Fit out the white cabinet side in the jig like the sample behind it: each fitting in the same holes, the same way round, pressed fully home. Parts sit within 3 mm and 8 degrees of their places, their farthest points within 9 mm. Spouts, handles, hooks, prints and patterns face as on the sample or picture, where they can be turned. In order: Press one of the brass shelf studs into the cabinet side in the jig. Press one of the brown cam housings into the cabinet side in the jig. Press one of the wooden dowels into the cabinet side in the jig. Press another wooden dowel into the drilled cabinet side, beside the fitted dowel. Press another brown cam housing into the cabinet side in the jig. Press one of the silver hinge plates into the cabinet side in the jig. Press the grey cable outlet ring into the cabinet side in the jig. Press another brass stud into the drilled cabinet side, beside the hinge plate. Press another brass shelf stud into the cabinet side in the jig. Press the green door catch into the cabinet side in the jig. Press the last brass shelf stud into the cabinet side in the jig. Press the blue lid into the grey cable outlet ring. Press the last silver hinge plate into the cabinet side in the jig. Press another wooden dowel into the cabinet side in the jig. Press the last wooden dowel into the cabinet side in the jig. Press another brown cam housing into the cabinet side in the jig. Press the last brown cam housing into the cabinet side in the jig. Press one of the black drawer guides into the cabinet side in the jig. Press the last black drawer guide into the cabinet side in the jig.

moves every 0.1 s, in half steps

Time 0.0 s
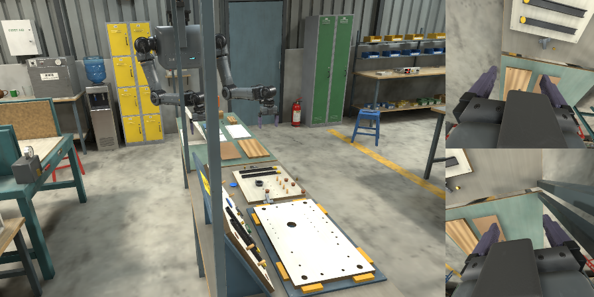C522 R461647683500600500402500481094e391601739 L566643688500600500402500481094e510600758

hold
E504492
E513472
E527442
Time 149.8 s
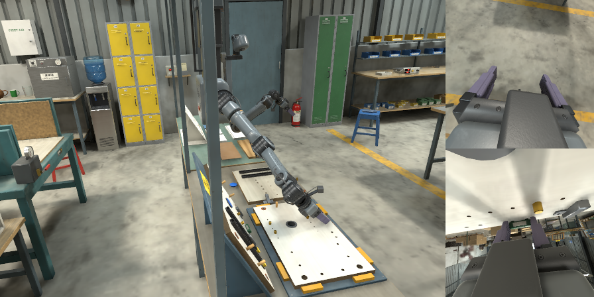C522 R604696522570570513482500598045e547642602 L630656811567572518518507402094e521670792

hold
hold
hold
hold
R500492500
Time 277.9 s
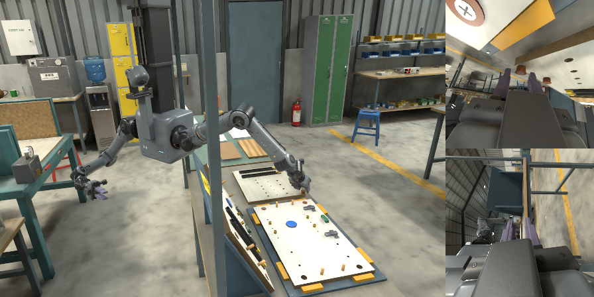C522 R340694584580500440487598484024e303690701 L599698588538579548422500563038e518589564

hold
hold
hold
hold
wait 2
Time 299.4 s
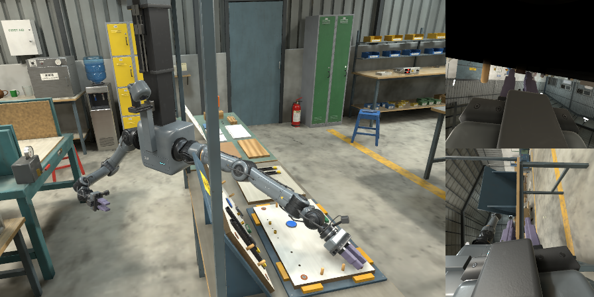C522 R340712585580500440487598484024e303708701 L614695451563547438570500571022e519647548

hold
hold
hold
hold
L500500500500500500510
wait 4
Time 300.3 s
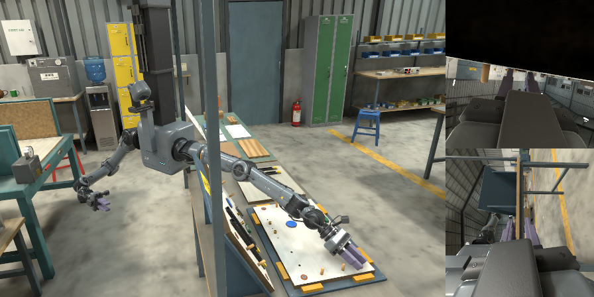C522 R340712584580500440487598484024e303708701 L614695451563547438570500571029e519647548

hold
L499500499
L492490494500502500500
L496482501
L503482506500498500500
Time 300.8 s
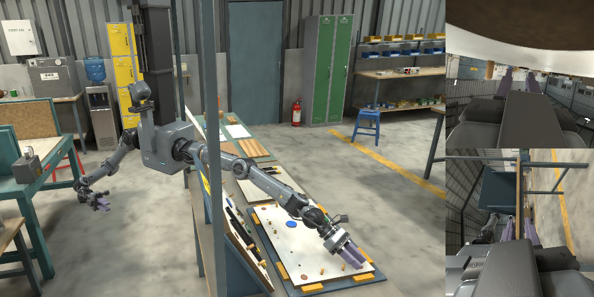C522 R340712585580500440487598484024e303708701 L613693450562547437571500571032e518644548

hold
hold
L500502503500500500468
hold
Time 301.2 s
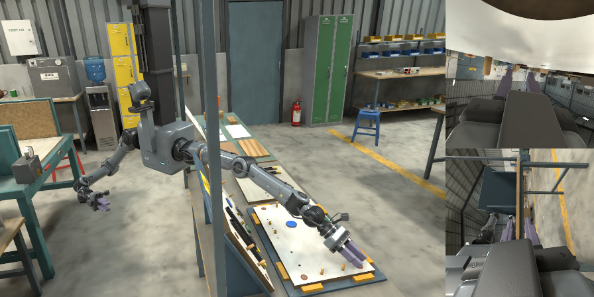C522 R340712585580500440487598484024e303708701 L614693451563547438570500571032e519642548

hold
hold
hold
hold
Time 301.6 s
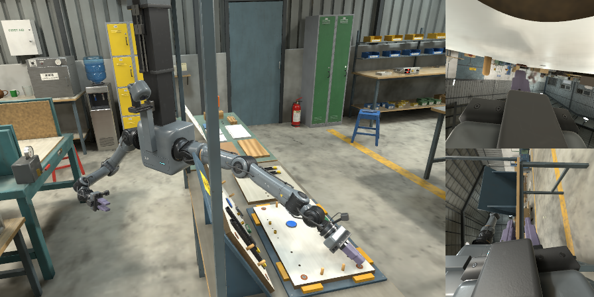C522 R340712584580500440487598484024e303708701 L614693451563547438570500571000e519642548

L500502500
L499512501
L498526504503500503500
L497540511504500504500
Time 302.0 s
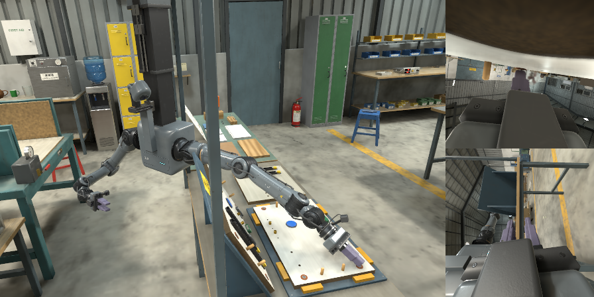C522 R340712584580500440487598484024e303708701 L614695451563548438570500571000e519644548

L494552517508500506500
L488572525512500510500
L483588535512498513500
L478590537
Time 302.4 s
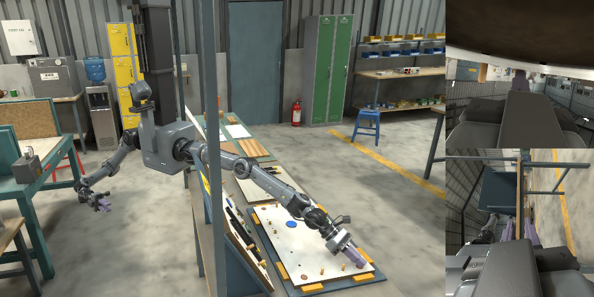C522 R342712583580500440488598484024e303708701 L615695451563548439570500572000e519644548

L475588537
L476568530511500509500
L481548523507502507500
L484544521
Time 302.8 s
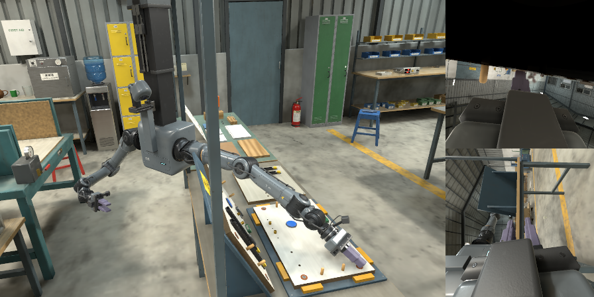C522 R341712583580500440488598484024e303708701 L615695451563546438570500572000e519644548

hold
hold
hold
L490528512505500506500
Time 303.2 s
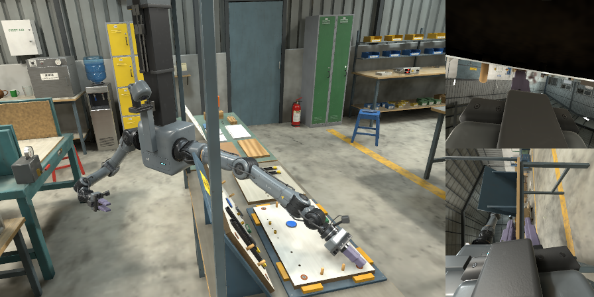C522 R341712584580500440488598484024e303708701 L615695451563547438570500571000e519644548

L494514508503500503500
L498498504
L500486500501500501500
L503482497
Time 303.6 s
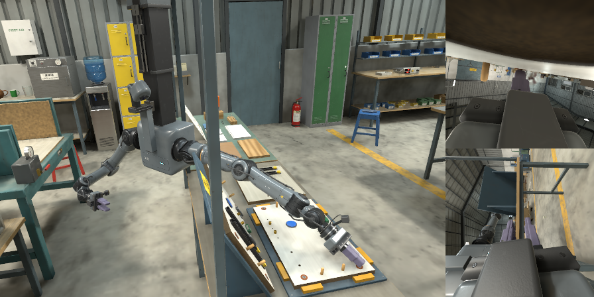C522 R340712585580501440487598484024e303708701 L614694451562548438570500571000e519646548

hold
hold
hold
hold
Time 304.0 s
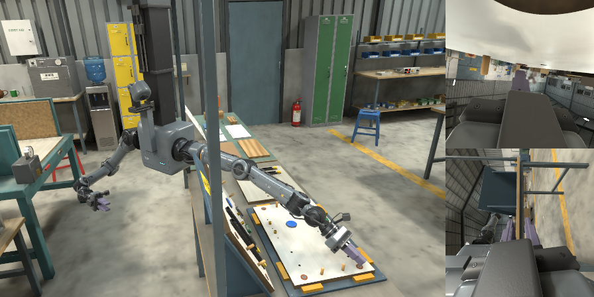C522 R340712584580500440487598484024e303708701 L615693451562548438570500571000e519646548

hold
R500498500 L500498500
R500492500e500492500 L500492500e501492501
R500484500e500484500 L500484500e501486501
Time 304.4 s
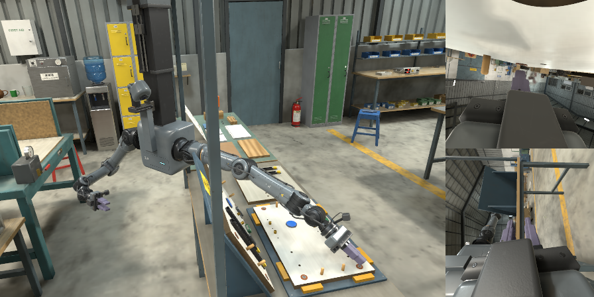C522 R340711585580500440488598484024e303707701 L615692451562548438570500571000e519645548

R500478500e500474500 L500476500e500476500
R500470500e500468500 L500468500e500468500
R500462500e500462500 L500460500e500460500
R500454500e500460500 L500456500e500454500
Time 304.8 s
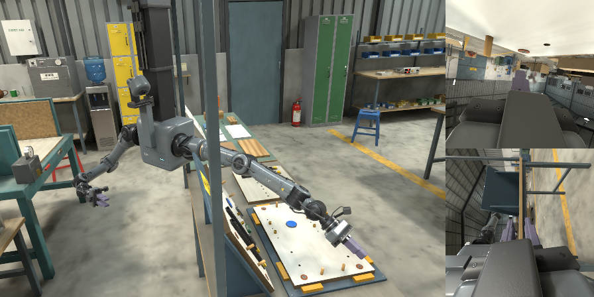C522 R340704585580500440488598484024e303700701 L615685451562548438570500571000e519638548

R500450500e499458499 L500450500e500450500
R500454500e499458499 L500454500e500452500
R499458499e500458500 L500458500e500458500
R500458500e500458500 L500458500e501456501
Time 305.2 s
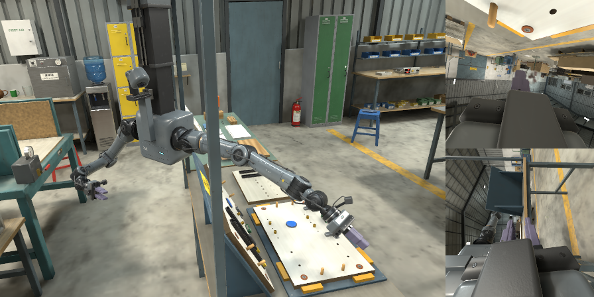C522 R340693584580500440487598484024e303691701 L615674451562548438570500571000e519628548

R500458500e500458500 L500458500e501456501
R500458500e500458500 L499458499e500456500
R500462500e500458500 L500462500e500460500
R500460500e500458500 L500460500e500458500
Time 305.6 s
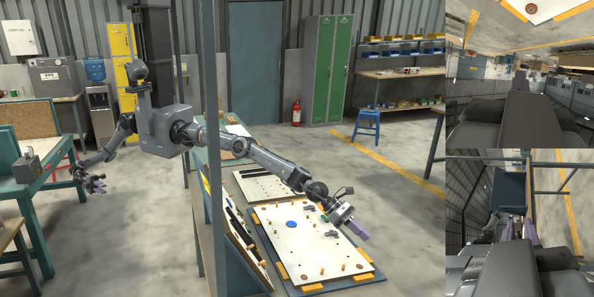C522 R340685584580500440487598484024e303682701 L615666451562548438570500571000e519618548

R500458500e500458500 L500458500e500456500
R500458500e500458500 L500458500e500458500
R500458500e500458500 L500458500e501458501
R500460500e500458500 L500460500e501460501
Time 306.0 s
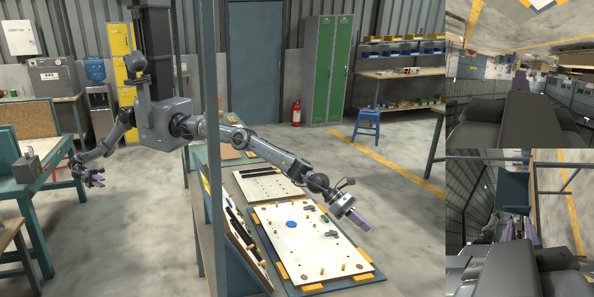C522 R340674584580500440487598484024e303672701 L615656451562548438570500571000e519609548

R500460500e500458500 L500458500e500458500
R500458500e500458500 L500458500e500456500
R500458500e500458500 L500458500e500458500
R500460500e500458500 L500460500e500460500
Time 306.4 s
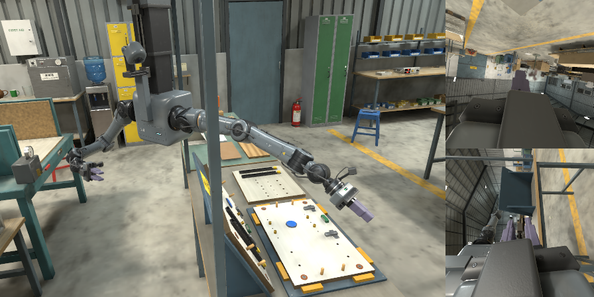C522 R340665584580500440487598484024e303663701 L615646451562548438570500571000e519600548

R500460500e500460500 L500460500e500460500
R500460500e500460500 L500460500e500460500
R500460500e500460500 L500460500e500460500
R500458500e500460500 L500460500e500458500
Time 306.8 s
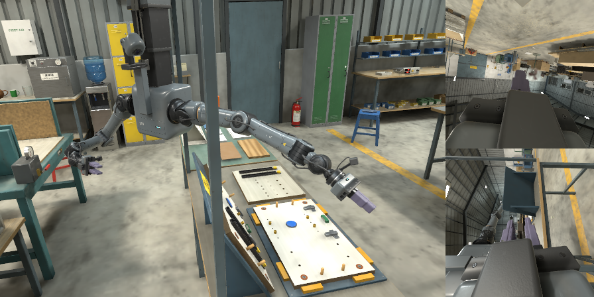C522 R340656584580500440487598484024e303654701 L615637451562548438570500571000e519591548

R500462500e500460500 L500462500e500460500
R500460500e500460500 L500460500e500460500
R500460500e500460500 L500460500e500460500
R500460500e500460500 L500460500e500460500
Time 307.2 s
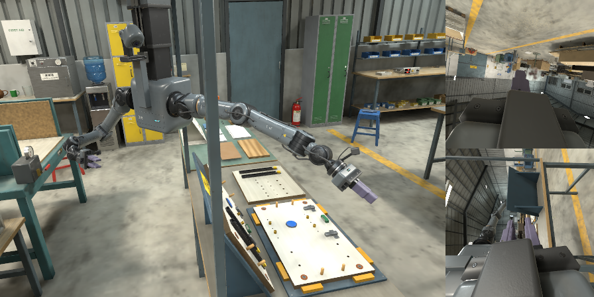C522 R340647585580500440487598484024e303645701 L615629451562548438570500571000e519582548

R500464500e500460500 L500462500e500462500
R500468500e501462499 L500468500e500468500
R500474500e501464499 L500476500e500476500
R500484500e500476500 L500484500
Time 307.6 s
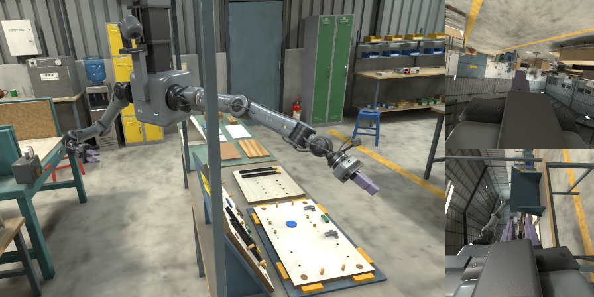C522 R340640584580500440487598484024e303637701 L615621451562548438570500571000e519575548

R500492500 L500492500
hold
hold
hold
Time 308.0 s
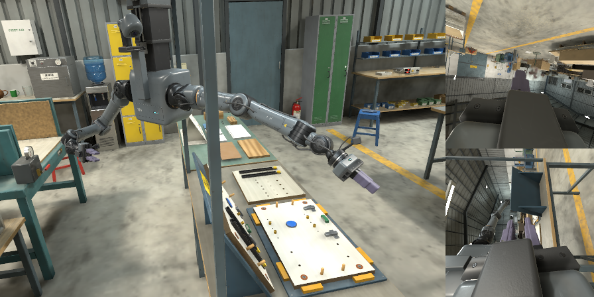C522 R340639584580500440487598484024e303636701 L615620451562548438570500571000e519574548

hold
L491506503501500499538
L491512517501498499500
L493512528
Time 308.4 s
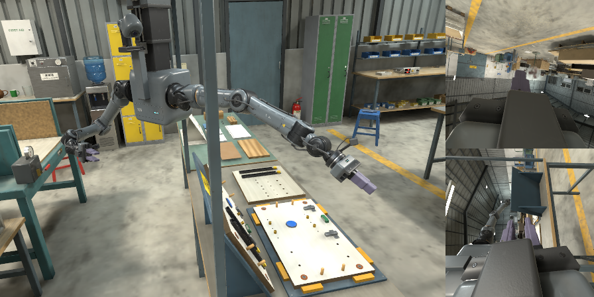C522 R340639584580500440487598484024e303636701 L613622453563547439570499572006e519569548

L487524542503496500500
L475542564506494500500
L468552582507492499500
L464554591507492499500
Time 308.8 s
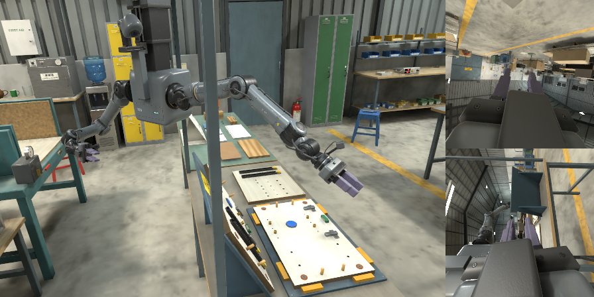C522 R340639584580500440487598484024e303636701 L609630466566549443567497574038e518554550

L463554589507492502500
L463554587506490503500
L463554587506490503500
L462552588506490503500
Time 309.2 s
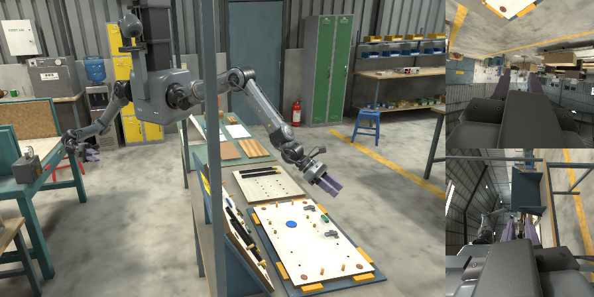C522 R340639584580500440488598484024e303636701 L600643488569552451561494579038e516546552

L460548589506490503500
L460548589505488506500
L463548589504488507500
L464546591503488506500
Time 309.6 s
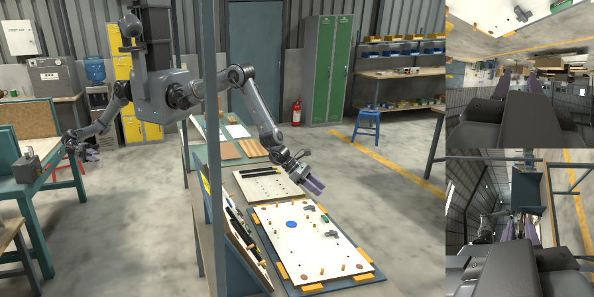C522 R340639584580500440487598484024e303636701 L592652506571556457555494584038e516543554

L462544591503488509500
L460544592503486509500
L462542594503486509500
L462542594501486510500
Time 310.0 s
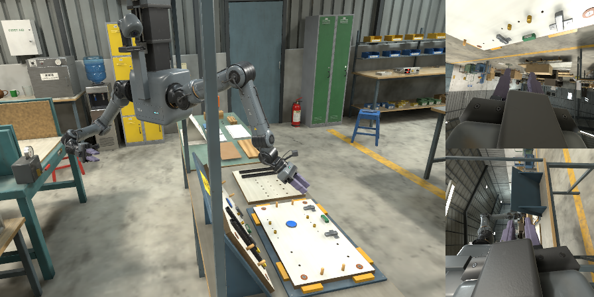C522 R340639584580500440487598484024e303636701 L584662526571561465546496589038e517542555

L461540596502486511500
L460538595502484511500
L460536595501484513500
L460536595500484514500
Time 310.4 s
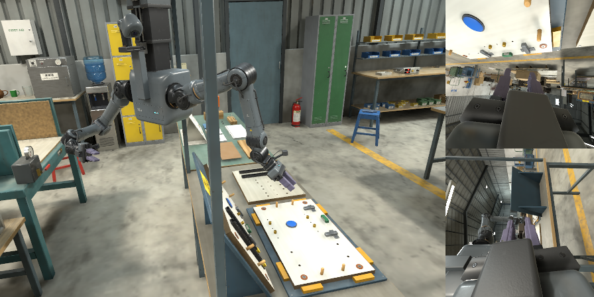C522 R340639584580500440487598484024e303636701 L574671550569568475535499594038e518545555

L460534598501484516500
L459532596501484516500
L459530596501484516500
L459530599502484517500
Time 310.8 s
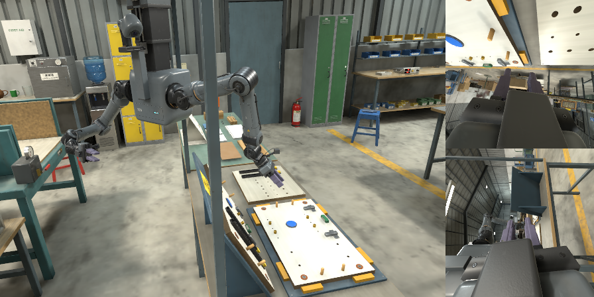C522 R340639584580500440487598484024e303636701 L566677569563575482524502597038e519549554

L459528599501484518500
L457526598501484518500
L456526599501482518500
L456526599501482521500
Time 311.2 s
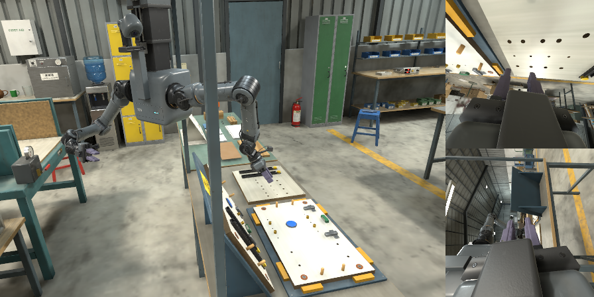C522 R340639584580500440487598484024e303636701 L555684593553585492509504600038e522559554

L456522599502484523500
L456520599502484523500
L453520599501482524500
L453518599501482524500
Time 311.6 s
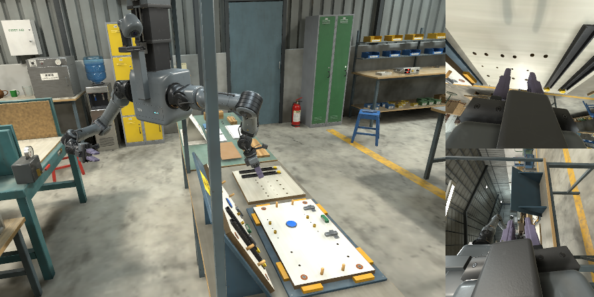C522 R340639584580500440487598484024e303636701 L545688615537593499495503600038e525574556

L456516599502484526500
L454516598502484526500
L462512582502486523500e514560544
L471508560502488517500e510538540
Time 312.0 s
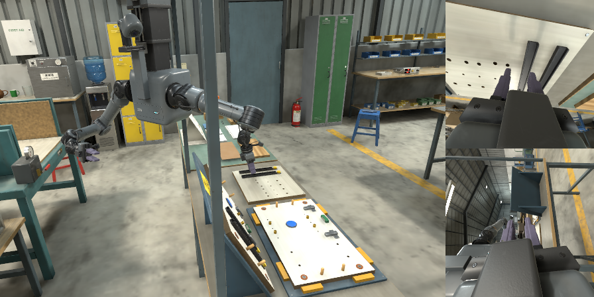C522 R340639585580501440487598484024e303635701 L536691635520598504483500599038e528591565

L485504533501494510500e506522524
L494502511
L499500501
hold
hold
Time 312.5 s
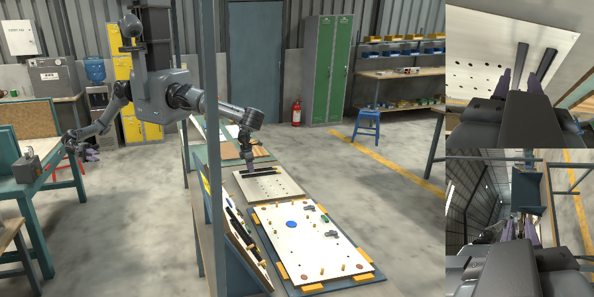C522 R340639584580500440487598484024e303636701 L534692638517598504482499598038e529594568

L500502500
L500518497499498499500
L499534496497498500500
L499540496
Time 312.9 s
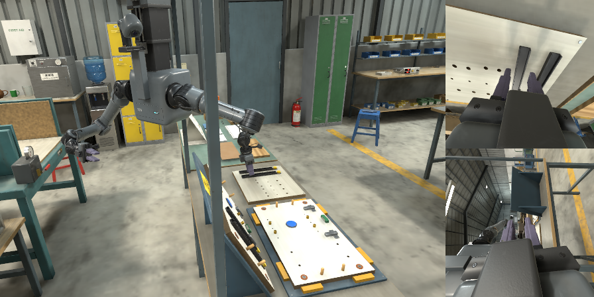C522 R340639584580500440487598484024e303636701 L534696637517598503481500598038e529596568

L501536499
L501522499
hold
L500500500
L500500500500500500462
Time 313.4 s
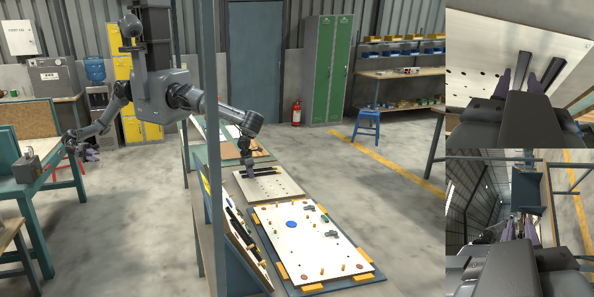C522 R340639584580500440487598484024e303636701 L534701637517598503481500598038e529598569

hold
hold
hold
hold
hold
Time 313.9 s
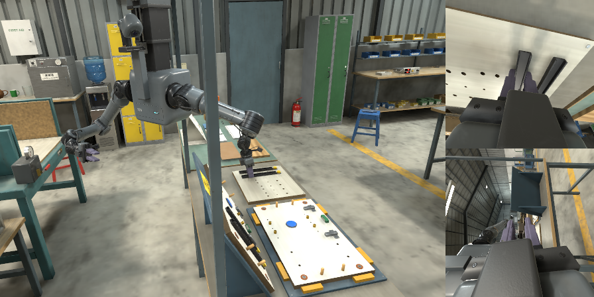C522 R340639584580500440487598484024e303636701 L534701637517598503481500598022e529598569

hold
hold
L500490500
L500478500
L500466500
